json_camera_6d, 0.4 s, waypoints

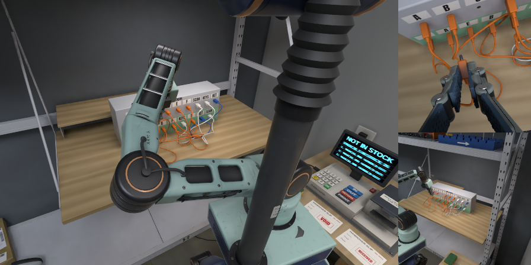R -166 -47 807, -29 54 79, 85 -24 47, 12. Camera 583, 4 -83 -56
{"arm": {"position": [-0.166, -0.047, 0.807], "rotation": [-0.448, -0.804, 0.391, 0.848, -0.242, 0.472], "gripper": 0.012}}

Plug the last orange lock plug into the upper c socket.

{"arm": {"position": [-0.153, -0.063, 0.870], "rotation": [-0.454, -0.798, 0.397, 0.851, -0.256, 0.458], "gripper": 0.000}}
